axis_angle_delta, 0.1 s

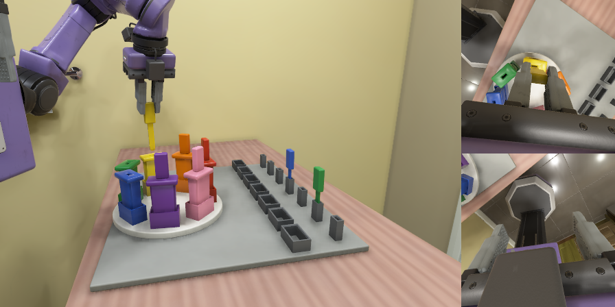R 334 -130 1177, 0 0 -100, 0 -100 0, 94. L 372 234 1102, -22 27 -94, 76 65 1, 23. Base. Camera 646 -385 1174, -14 95 -27, 99 14 -1

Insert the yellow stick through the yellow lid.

right position: 0.0 0.0 0.0
left position: 0.1 -0.1 -1.1; gripper: 1.2
base: 0.0 0.0 0.0
